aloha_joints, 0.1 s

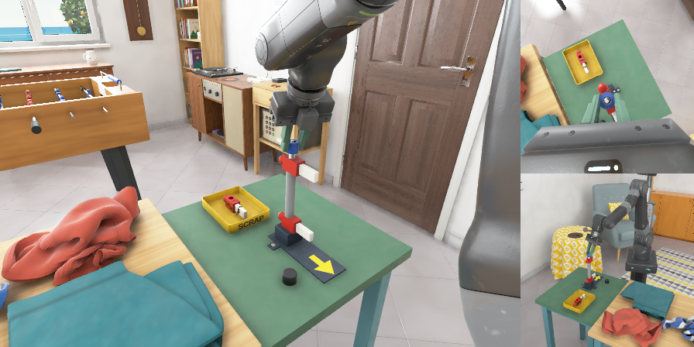R joints 32 26 86 -5 45 11, 484 -361 255, 30 -26 -92, -65 -76 0, 25. Torso joints 411. Base. Camera 183 185 493, 52 -73 -44, -82 -58 -1
[0.565, 0.460, 1.498, -0.079, 0.782, 0.186, 0.23, 0.411, 0.000, 0.000, 0.000]

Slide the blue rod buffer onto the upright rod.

[0.566, 0.473, 1.512, -0.081, 0.755, 0.189, 0.00, 0.411, 0.000, 0.000, 0.000]
